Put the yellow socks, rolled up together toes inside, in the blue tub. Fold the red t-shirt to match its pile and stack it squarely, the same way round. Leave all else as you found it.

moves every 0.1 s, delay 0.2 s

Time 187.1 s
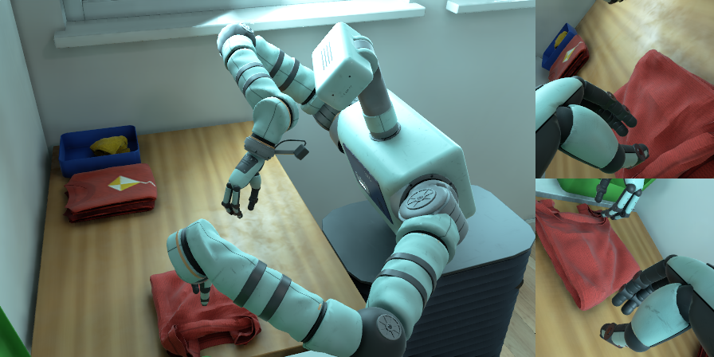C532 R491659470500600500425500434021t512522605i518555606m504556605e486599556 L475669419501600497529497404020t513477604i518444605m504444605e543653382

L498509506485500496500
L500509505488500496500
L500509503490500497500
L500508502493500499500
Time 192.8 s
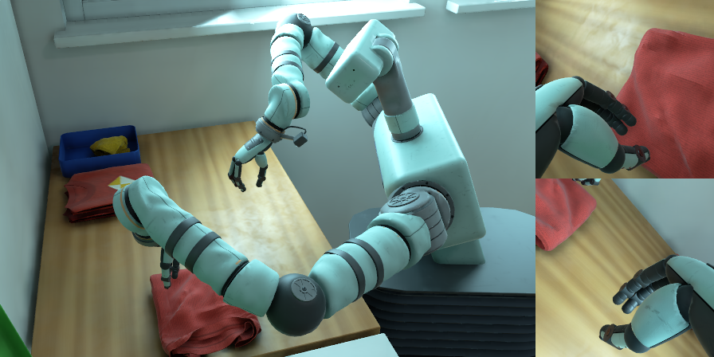C532 R494659493506600500403506475027t512520605i518559606m504559605e521598574 L458671433500596471495471404027t512480605i518441605m504441605e515646391

R494501492499513494500 L496495511496496500500
R494502492498513494500 L496496510496496499500
R494502492498513494500 L496497509496496499500
R494502492498512494500 L496498510497497499500
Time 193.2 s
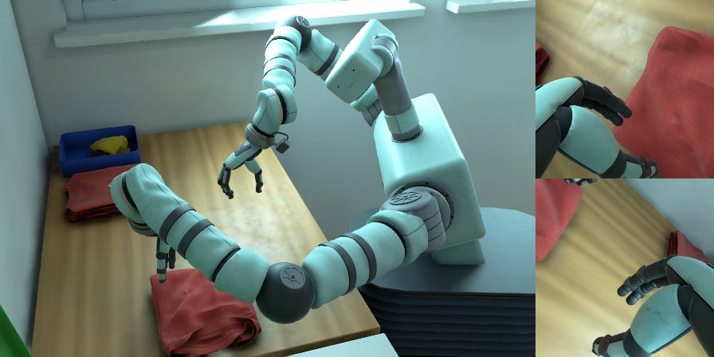C532 R490661489516599496401515495049t512509605i518570606m504570605e520597565 L455670437504594465501465406050t512492605i518430605m504429605e511644396

R494503492497512494500 L497497509497497499500
R495503492497513494500 L497497509496496498500
R495502492497513495500 L497497509496496498500
R495502492496512495500 L498498508496496499500
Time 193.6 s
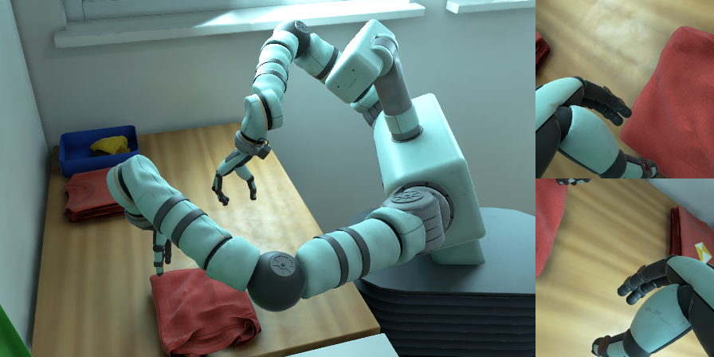C532 R487662484524596489404525513049t512508605i518570606m504570605e519598559 L453670441508592461505460408050t512492605i518430605m504429605e508642400

R496503492496512495500 L498498507496496499500
R496504493496512495500 L498498507497496499500
R496503493496512495500 L498498507497496499500
R496503492496513496500 L499499506496496498500
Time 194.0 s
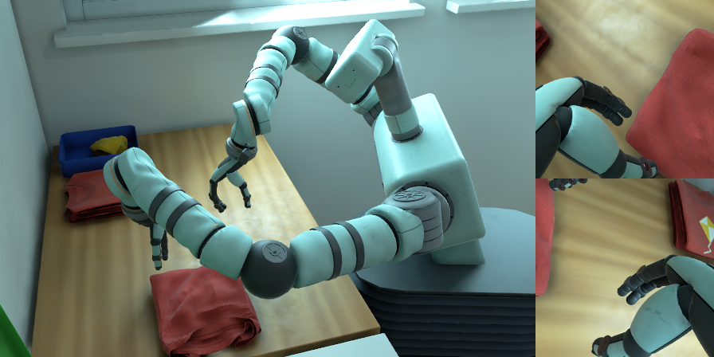C532 R485665480530593478412536531049t512508605i518570606m504570605e518600552 L451669444513589456510454412050t512492605i518430605m504429605e505640406

R497503492496513496500 L499499506496496498500
R497503493495512496500 L499498505497496498500
R498504493495512496500 L499499505497496498500
R498504493495512497500 L499500505496496499500
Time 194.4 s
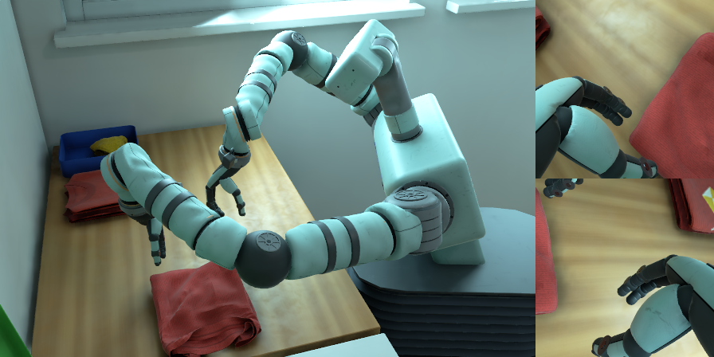C532 R483666476531589468421543544049t512508605i518570606m504570605e517602549 L451670446519586452513450415050t512492605i518430605m504429605e503639409

R498505493495512497500 L500501504496496499500
R498505493495512497500 L500501504496496498500
R498505492495512497500 L499502504496496498500
R499505493495511497500 L499502505497496498500
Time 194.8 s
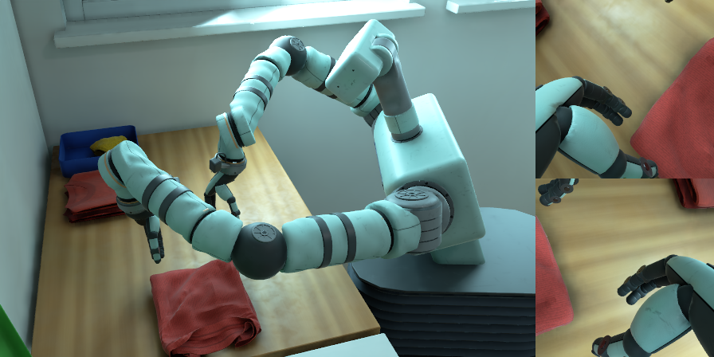C532 R481669472528585456433551554049t512508605i518570606m504570605e516604546 L450670447524583449517445418050t512492605i518430605m504429605e502638413

R500505493495511498500 L500503504497495498500
R499505493495512498500 L500503503496495498500
R499505492495512498500 L501504503496496498500
R500506493495511498500 L501505503497496497500
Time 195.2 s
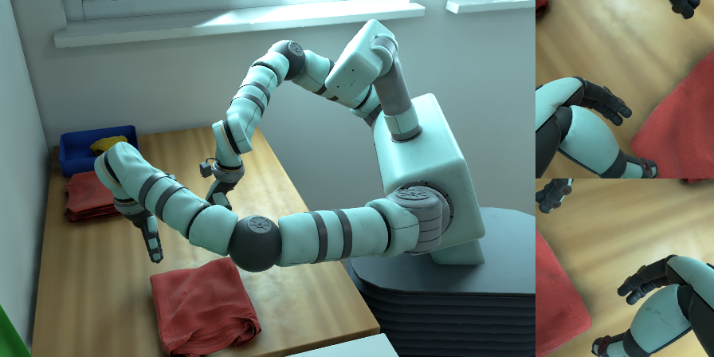C532 R480672468523580445445557561049t512508605i518570606m504570605e515606544 L449672449531579447521440423050t512492605i518430605m504429605e500637417

R500506493494511498500 L500505503497495497500
R500506493494512499500 L500505503497496498500
R501506493495511499500 L501505502497496498500
R502503496497506499500
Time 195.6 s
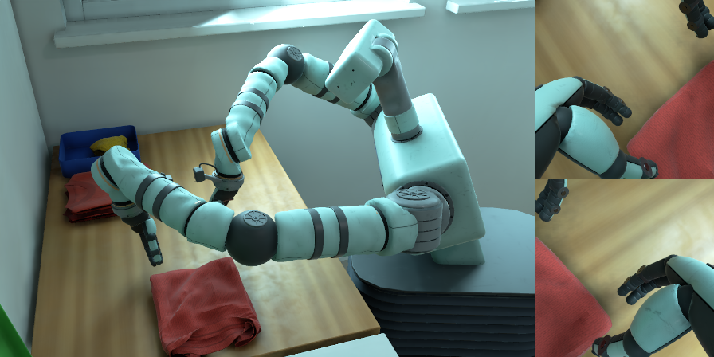C532 R479675464515575435459564564049t512508605i518570606m504570605e515607542 L449675450538575445523435427050t512492605i518430605m504429605e499637421

R501500499499502500500 L502499500499499500500
R501498501
hold
R501499501 L501499501
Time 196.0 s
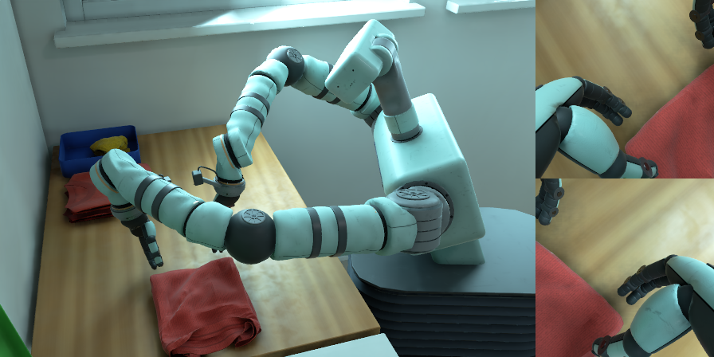C532 R479676462510572432464567565049t512508605i518570606m504570605e515608541 L449677450541573445524433430050t512492605i518430605m504429605e498638422

R502503499 L502503499
R504508497 L503507496
R504509496 L503508495
R504507495 L503507495
R504504496 L503504495
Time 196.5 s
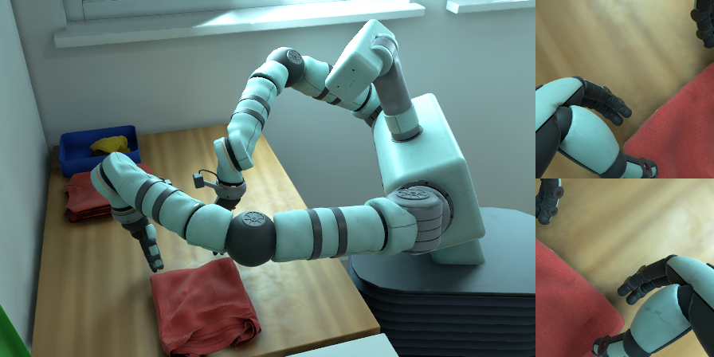C532 R480679461510572432464567565049t512508605i518570606m504570605e514610540 L449679448541573445524433430050t512492605i518430605m504429605e499640420

R504503496 L503502495
R504501496 L503500495
R504499496 L503499495
R504499495 L503499496
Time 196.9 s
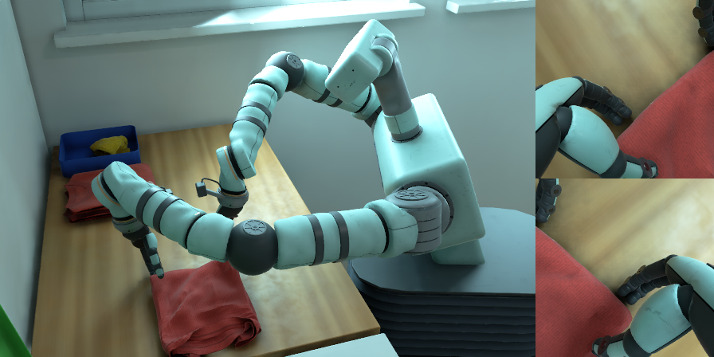C532 R481682459510572432464567565049t512508605i518570606m504570605e515611537 L450682446541573445524433430050t512492605i518430605m504429605e499641418

R503499495 L503499495
R503498495 L503498495
R503498496 L503498495
R503499498
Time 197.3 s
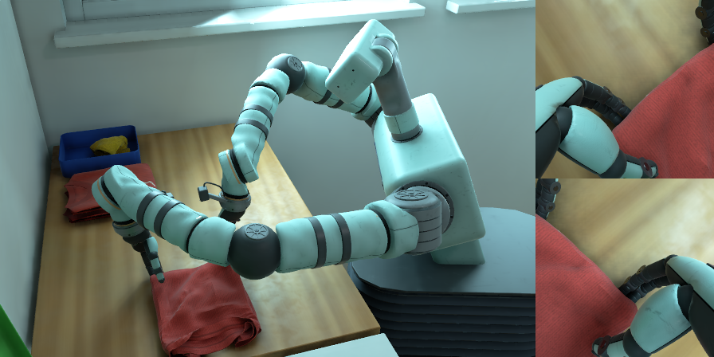C532 R482682457510572432464567565049t512508605i518570606m504570605e515611536 L450682444541573445524433430050t512492605i518430605m504429605e500641416

L502498500
L502498501
R501498501
Rt500504500i500498500m500497500 Lt500498500i500503500m500503500
R501500501t500506500i500496500m500495500 L502499500t500496500i500505500m500505500
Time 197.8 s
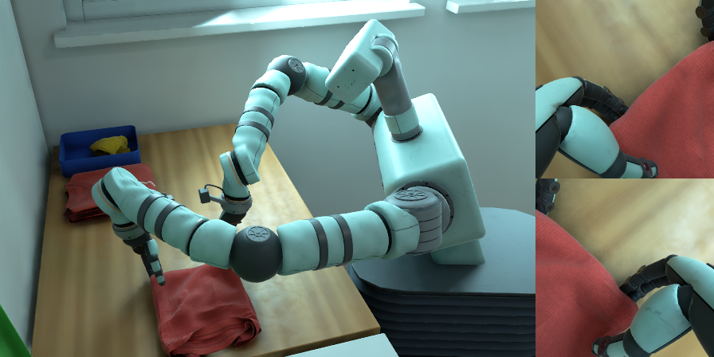C532 R483682455510572432464567565049t512508605i518570606m504570605e515611535 L451682442541573445524433430050t512492605i518430605m504429605e500641415

R501501501m500495500 L502501500
R501501501t500505500i500495500m500495500 L501502501t500496500i500505500m500505500
R501501501t500504500i500494500m500495500 L501501501t500496500i500505500m500505500
R502502501t500504500i500494500m500495500 L502501501t500496500i500505500m500505500
Rt500504500i500493500m500495500 L502501500t500496500i500505500m500505500
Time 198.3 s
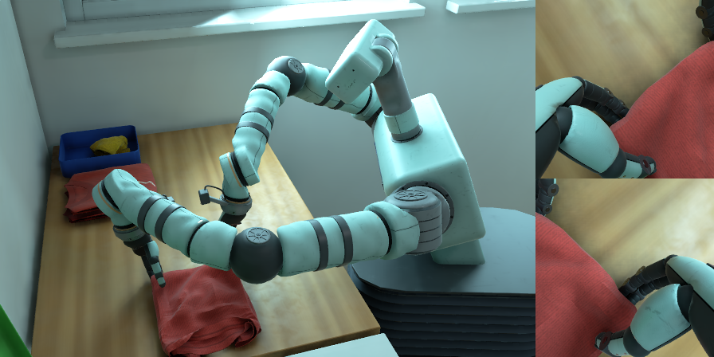C532 R482683455510572432464567565039t512514605i518566606m504565605e515612534 L451683442541573445524433430042t512489605i518435605m504434605e500642415

R501501500t500504500i500493500m500495500 L501501500t500495500i500505500m500504501
R501501500t500504500i500493500m500495500 L501501500t500495500i500505500m500504501
R501501501t500505500i500493499m500495500 Lt500495500i500506500m500504501
Rt500505500i500493499m500496500 L502500500t500494500i500506500m500505500
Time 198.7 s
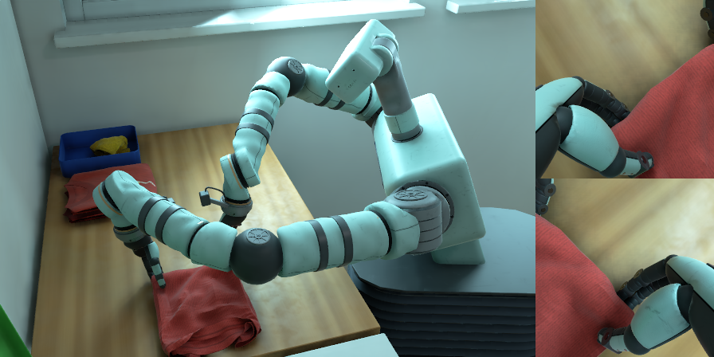C532 R483684455510572432464567565027t513518605i518558606m504558605e515612534 L451684442541573445524433430031t512484605i518441605m504441605e500642415

Rt500505500i500493500m500496501 L502500500t500494500i500506500m500506500
R501499500t500505500m500496500 Lt500494500i500506500m500506500
Rt500506500i500495500m500495500 Lt500494500i500506500m500505500
Rt500506500i500493500m500494500 Lt500493500i500506500m500506500
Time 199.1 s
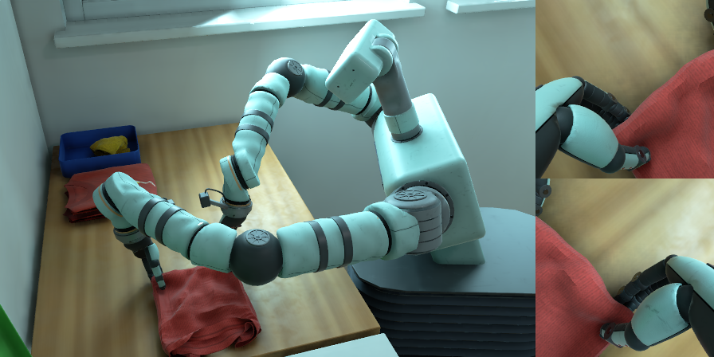C532 R483685455510572432464567565014t513524605i518550606m504552606e515613534 L451685442541573445524433430017t513478605i518448606m504448606e500643415

Rt500506500 Lt500493499i500507499m500506499
Rt500507500i500493499m500494500 Lt500492499i500507499m500506499
Rt500509499i499493498m500494499 Lt500491499i500507499m500506499
Rt500505499i499493498m500493499 Lt500496499i500507499m500506500
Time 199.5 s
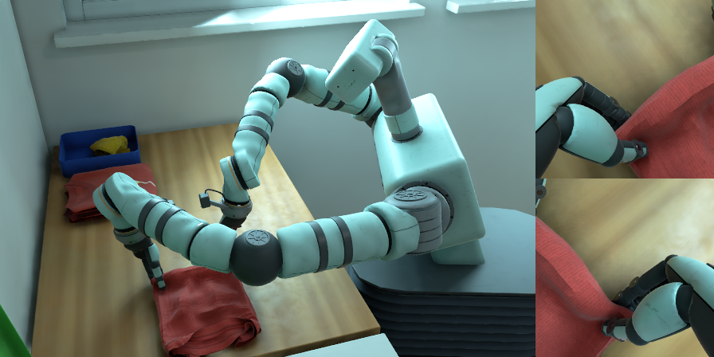C532 R483685455510572432464567565007t513527606i518546606m504547606e515613534 L451685442541573445524433430008t513474605i518453606m504453606e500643415

Ri499497499m500493499 Li500507498m500507499
Rt501514497i499493498m500496498 Lt501488497i499506498m500503498
Rt502524492i498488495m500495496 Lt502477493i498509496m500505496
Rt503533487i498482491m501492494 Lt503468489i497514494m500507495
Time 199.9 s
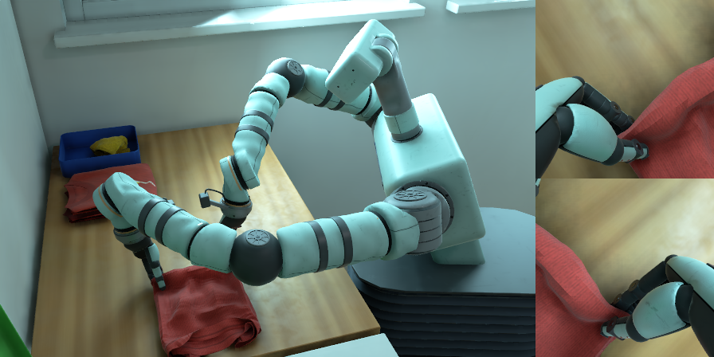C532 R483685455510572432464567565005t512525606i518543606m504543607e515613534 L451685442541573445524433430005t512476606i519458605m504458607e500643415

Rt504534486i498481491m501490494 Lt504467486i498517491m501510494
Rt504533486 Lm501510495
Lt504468486
hold
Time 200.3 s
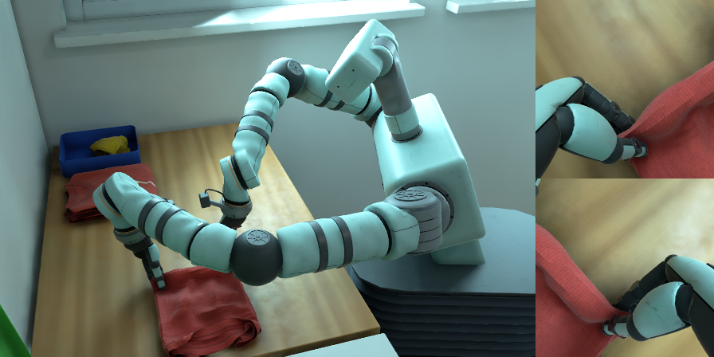C532 R483685455510572432464567565003t512528606i517543606m505544606e515613534 L451685442541573445524433430003t512473606i519458605m504456606e500643415

Li498518491
R501496503 L501496502501500500500
R501490506502498502500 L500490506503500500500
R500484509504497504500 L500484510504499501500
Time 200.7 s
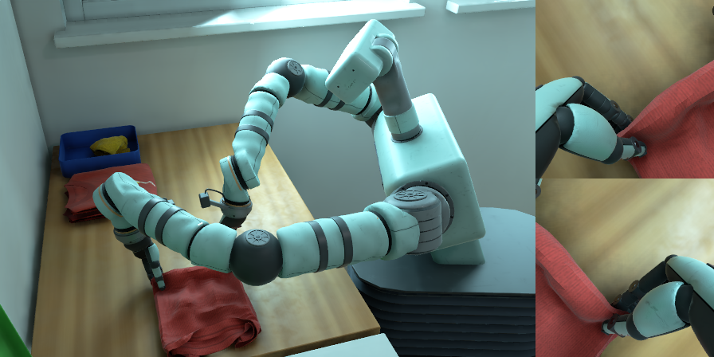C532 R483685455510572432464567565003t513528606i518543606m506544606e515613534 L451685442541573445524433430003t512472606i518458605m503456606e500643415

R500481511504497504500 L500481511505498502500
R500481512504497504500 L500480510506498502500
R500481512505496504500 L500480510506498501500
R499480511505496504500e506489502 L500480510506498501500
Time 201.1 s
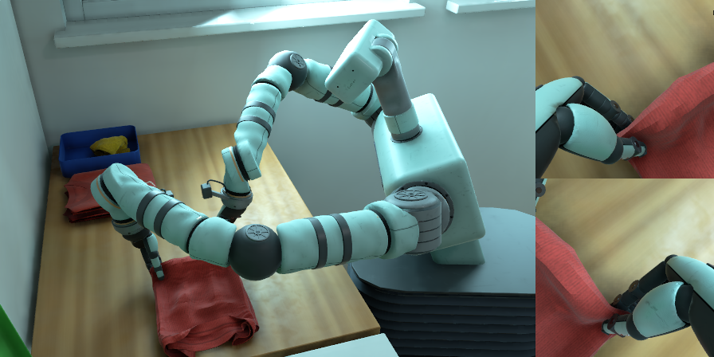C532 R482678459509576436458562567003t513528606i518543606m506544606e517607537 L450679446541577451526438426003t512472606i518458605m503456606e500639416

R499480512505496504500 L501480510507498502500
R500479512506495504500 L501479509507498502500
R499478512506495505500 L501478509507497502500
R499478513506495505500 L501478509508497502500
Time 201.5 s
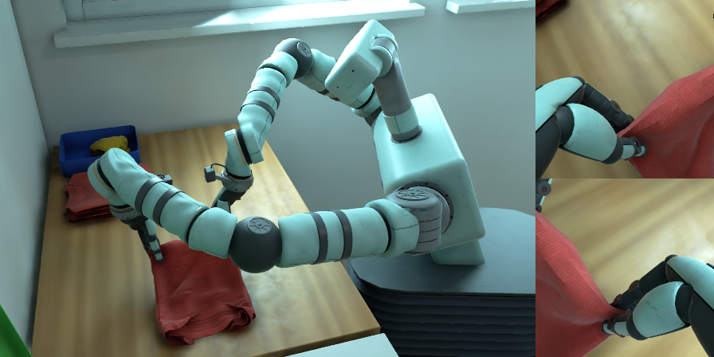C532 R481671464508581442450553569003t513528606i518543606m506544606e520601539 L449671451540582460530447421003t512472606i518458605m503456606e500636416

R499477514507494505500 L502476509508497503500
R499474513507494506500 L502474509508497503500
R500471513507493507500 L503471508509496503500
R500469514508492507500 L503469508510494504500
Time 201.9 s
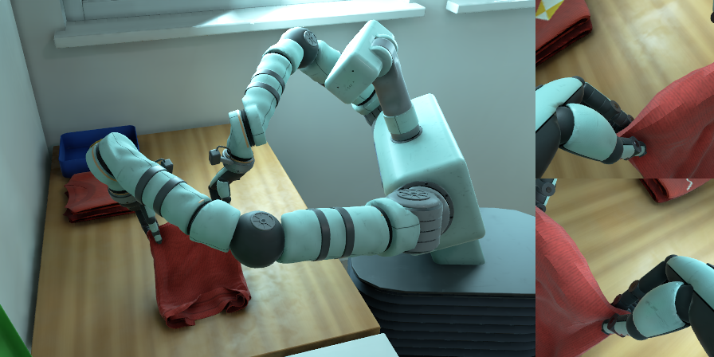C532 R480662469506586450442544569003t513528606i518543606m506544606e523597541 L449662454539587470535456417003t512472606i518458606m503456607e501634415

R499468514509492507500 L503468508511494504500
R499468514509492508500e502495509 L504468507511494504500
R499469515509492509500e501496511 L504468507511493505500
R498470516508492509500e500497512 L504469508511492506500
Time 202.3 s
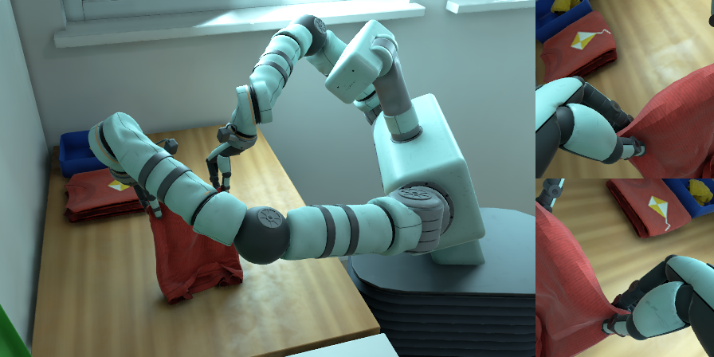C532 R479650475502592461431529566003t513528606i518543606m506544606e527590544 L450650458535593486543471415003t512472606i518457606m503456607e503630413

R499471516508492509500e500498513 L504471508510492506500
R499473516508492509500e501497514 L504473508510493505500
R498476516507492509500e498500516 L504476509510492505500
R498480516506491508500e496503518 L503479509509492506500
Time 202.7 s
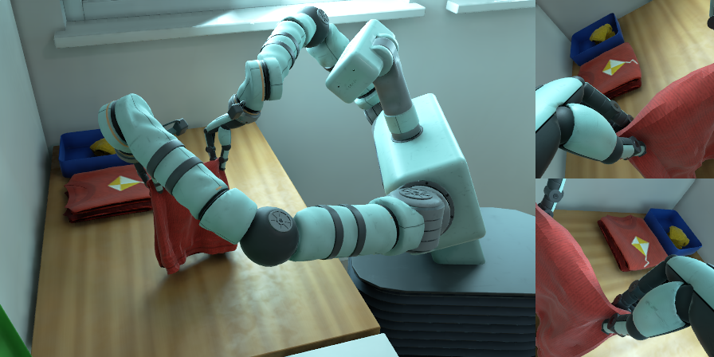C532 R478636483492596474419509558003t513528606i518543606m506544606e529587551 L451636462527596507556491417003t511472606i518457606m503455607e507626407

R498485517506492508500e497503519 L503484509508492506500
R497488518505492508500e496504520 L502489511508492505500
R496491518505492507500e492509522 L502491511507492505500
R496493518504492507500e490512522 L502494511506492505500
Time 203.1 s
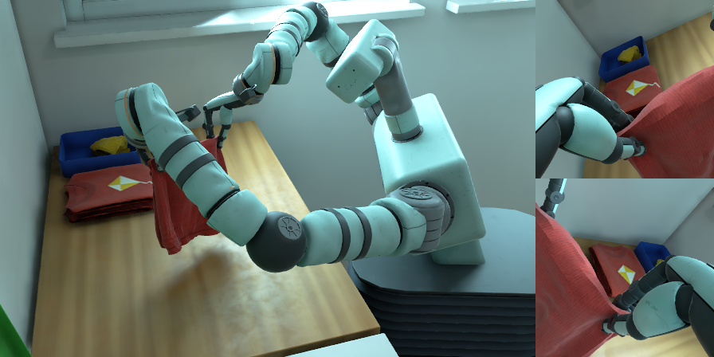C532 R476629489484597481413495548003t513528606i518543606m506544606e529587558 L451629466518596521564505424003t511472606i518457606m503455607e508627404

R495494518504493507500e493511522 L502494511506492506500
R494494519504493507500 L502494512506492506500
R493495519504492507500 L502495513506491505500
R493495519503492507500 L502495513506491505500
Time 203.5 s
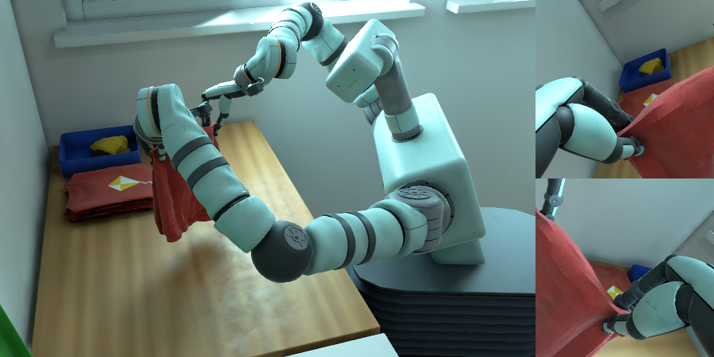C532 R473626497475596485409482537003t514528606i518543606m506544606e526590568 L451626471506595532572517433003t511471606i518457606m503455607e511628400

R492495519503493507500 L502495514505491506500
R491495519503493506500 L501495514504491506500
R490496519503492506500 L501495514504491506500
R489496519502492507500 L501496514504490506500
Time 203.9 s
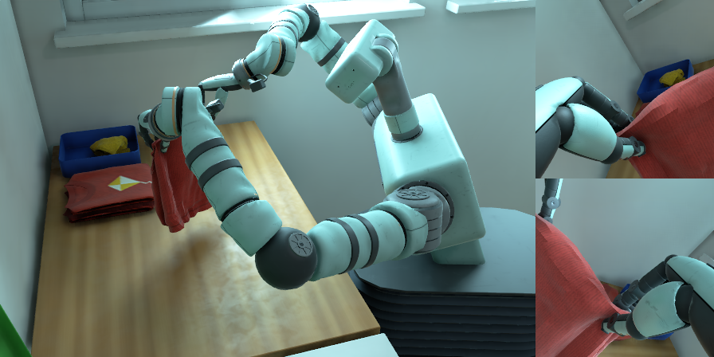C532 R469624505467593487408471525003t514528606i518543606m506544606e526594578 L451624477494592539579529445002t511471605i518457606m503455607e512629398

R488496520502493507500 L500496515504490505500
R488496520502493506500 L501496516503490505500
R487496520502492506500 L501497516503489506500
R487497520501492506500 L501497516503489506500
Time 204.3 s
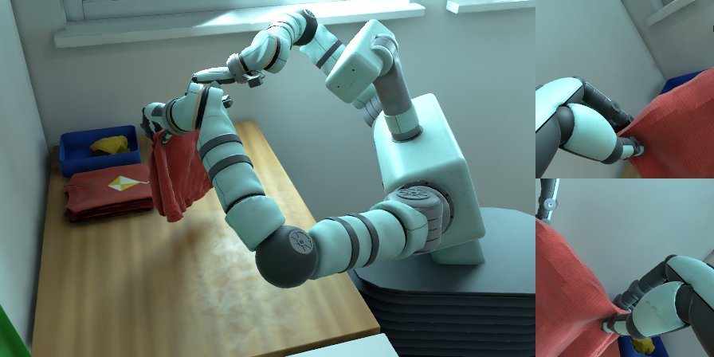C532 R463623513460590486409461513003t514528606i518543606m506544606e525600588 L450623483480588543583538459002t511471605i518457606m503455607e512628399

R486497520501493506500 L500497517502489506500
R485497520501493506500 L500496517502489505500
R485497521501493506500 L500497517502489505500
R484497521501492506500 L500498518501489505500
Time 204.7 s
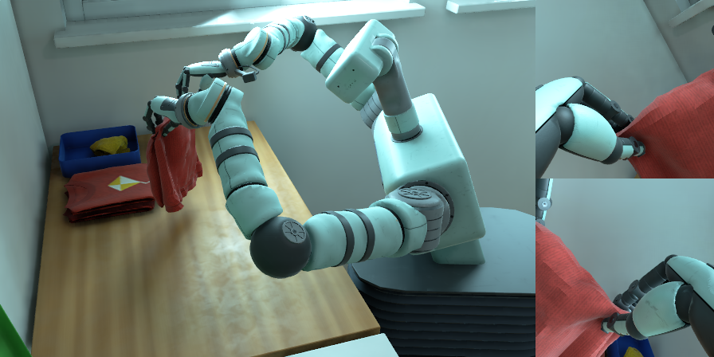C532 R456622523453587483412452500003t514529606i518543606m506544606e527609600 L449622491464584541585548477002t510471605i518457606m503455607e508626404

R484498521501492505500 L500498518501488505500
R483498521500493504500 L499498518501488505500
R483498521500493504500 L499498519500488504500
R485498518501494504500 L499498516500490503500
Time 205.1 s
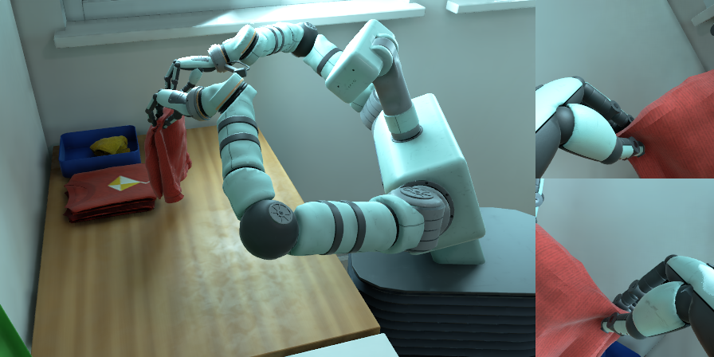C532 R448621532449583478417446489003t514529606i518543606m506544606e529615607 L448622499451580535584554493002t510471605i518457606m503455607e504624414

R493499509 L500498508500494502500
R499498501500499501500
L502498498
hold
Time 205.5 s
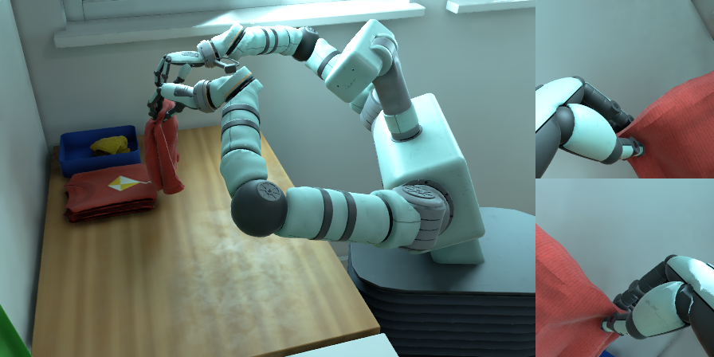C532 R442621538447581475420443483003t515529606i518543606m506544606e530617609 L446621504445578529582557503002t510471605i518457606m503455607e502623421

R502499500
hold
L502499499
L502499498
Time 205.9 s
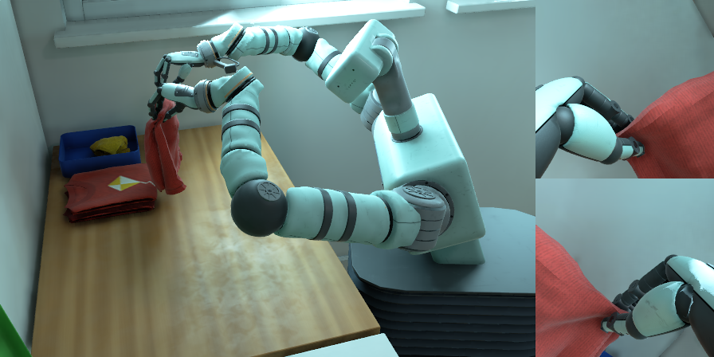C532 R442621538447581475420443483003t515529606i518544606m506544606e530618609 L446621504445578529582557502002t510471605i518457606m503455607e502623421

hold
hold
hold
hold
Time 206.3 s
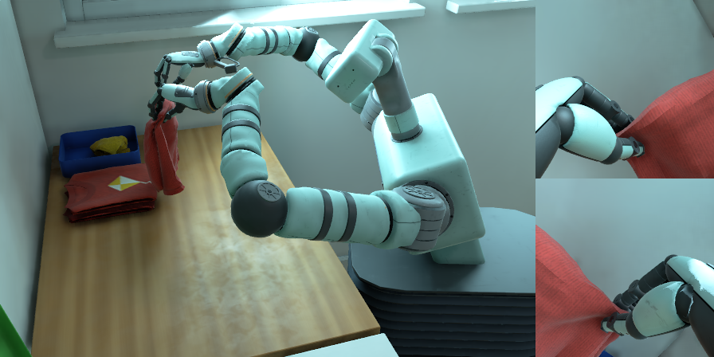C532 R443621538447581475420443483003t515529606i518544606m506544606e530618609 L447622503445578529582557502002t510471605i518457606m503455607e502623421

R501498499
hold
hold
hold
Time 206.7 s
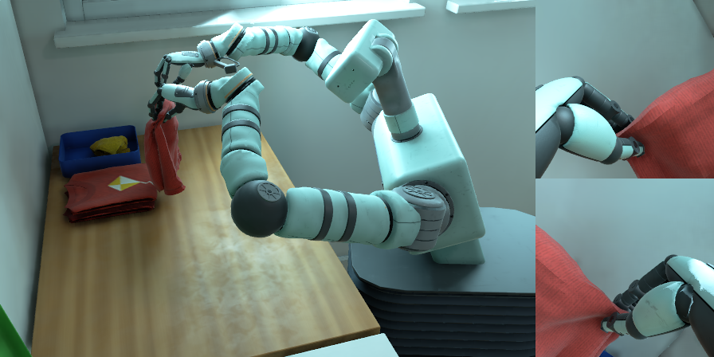C532 R442621538447581475420443483002t515529606i518544606m506544606e530618609 L447622503445578529582557502002t510471605i518457606m503455607e502623421

hold
hold
hold
hold
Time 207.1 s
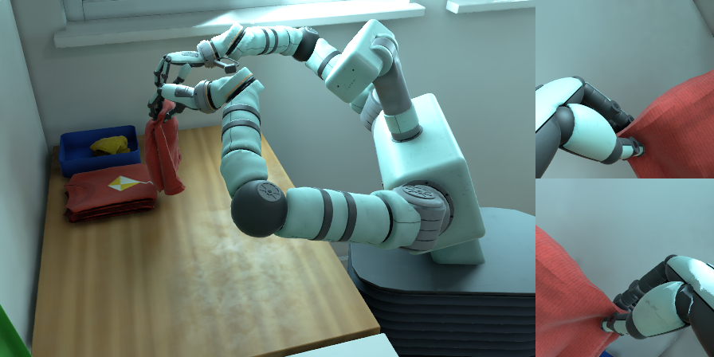C532 R442621538447581475420443483002t515529606i518544606m506544606e530618609 L447622503445578529582557502002t510471605i518457606m503455607e502623421

hold
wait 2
R503498501 L502498501 B500499501
R504498503500501500500 L503498503500501501500 B501498504
R506499506500502500500 L504498506500502501500 B503497508
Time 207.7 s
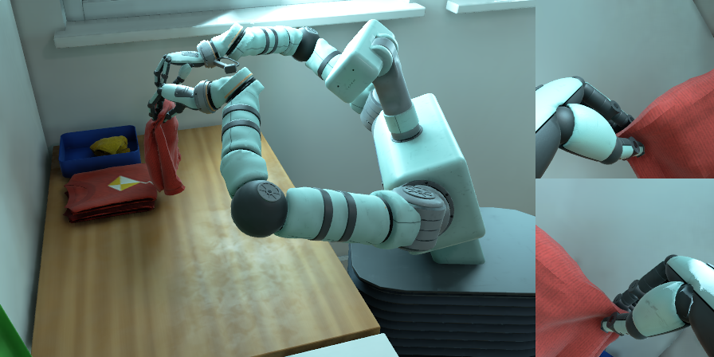C532 R442621538447581475420443483002t515529606i518544606m506544606e530618609 L447622503445578529582557502002t510471605i518457606m503455607e502623420

R508499508500502500500 L505498508501503500500 B504495512
R509499510500503500500 L505499510501503500500 B504494515
R511498513500504500500 L507499512500503500500 B505493517
R513497513500504500500 L508498513500504500500 B506492519
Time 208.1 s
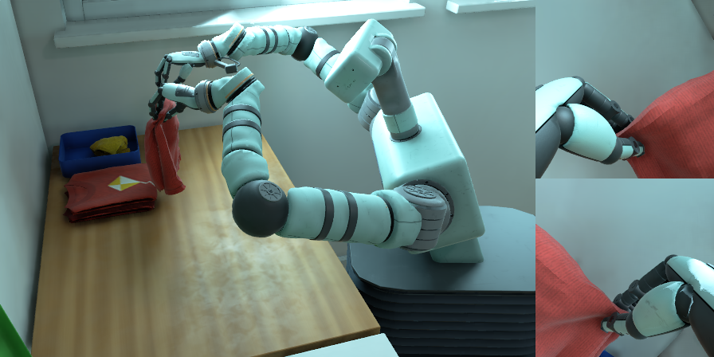C532 R443621538447581475420443483002t515529606i518544606m506544606e529618611 L447621504444578529582558502002t510471605i518457606m503455607e502623421

R513498514500504500500 L508498514500504500500 B507491521
R513499515500504500500e512498509 L508498514500504500500 B507491522
R513499515500504500500 L508498514500505500500 B506492521
R513498513500504500500 L508498512500504500500 B506492520
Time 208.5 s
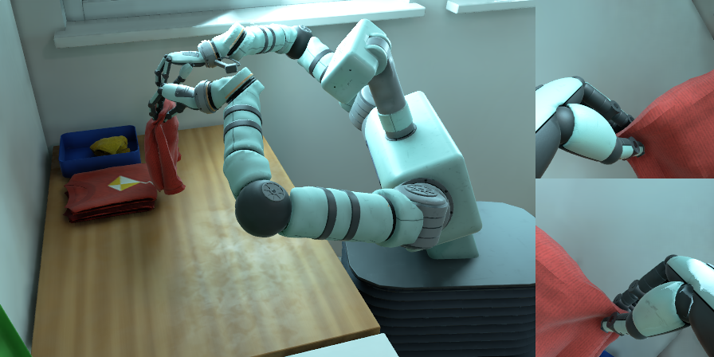C532 R443621538447581475420443484002t515529606i518544606m506544606e524617615 L447622504444578529582557503002t510471605i518457606m503455607e504623421

R512498511501503500500 L508498511500503500500 B505492518
R510498510501503500500 L506498510501503500500 B505493516
R508498509500503500500 L505498508501503500500 B504495513
R506498505 L504498505500502500500 B503496509
